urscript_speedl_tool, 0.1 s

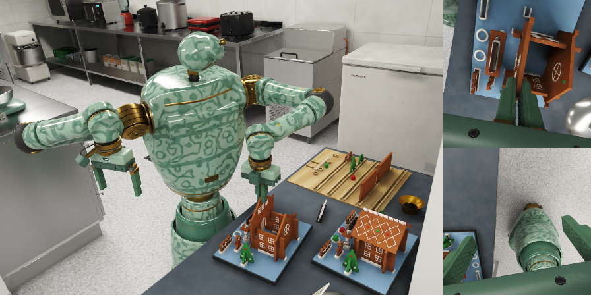R -334 549 847, 0 100 0, -92 0 38, 110. L 66 681 933, 0 100 1, 83 1 -56, 5. Base. Camera 871, -4 47 88, 100 9 0

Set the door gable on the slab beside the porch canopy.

speedl(in_tool([0.000, 0.000, 0.000, 0.00, 0.00, 0.00]), a=5) # right
rq_move(0) # right
speedl(in_tool([0.003, -0.002, 0.020, 0.00, 0.00, 0.00]), a=5) # left
rq_move(242) # left
set_base([0.000, 0.000, 0.00])
